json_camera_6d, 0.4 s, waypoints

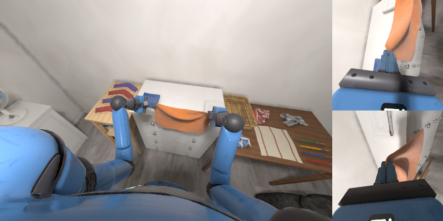R 259 18 649, 0 -13 99, -14 98 13, 6. L -81 -36 693, 64 -1 77, -13 98 12, 2. Base. Head 11 52. Camera 1121, 0 -62 -78
{"right": {"position": [0.259, 0.018, 0.649], "rotation": [0.990, 0.140, 0.014, -0.141, 0.982, 0.126], "gripper": 0.006}, "left": {"position": [-0.081, -0.036, 0.693], "rotation": [0.759, 0.181, -0.626, -0.133, 0.983, 0.123], "gripper": 0.002}, "base": [0.000, 0.000, 0.000], "head": [0.200, 0.900]}

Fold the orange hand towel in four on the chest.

{"right": {"position": [0.259, 0.000, 0.624], "rotation": [0.990, 0.142, 0.014, -0.142, 0.982, 0.127], "gripper": 0.000}, "left": {"position": [-0.080, -0.054, 0.669], "rotation": [0.761, 0.184, -0.623, -0.136, 0.983, 0.124], "gripper": 0.000}, "base": [0.000, 0.000, 0.000], "head": [0.201, 0.900]}
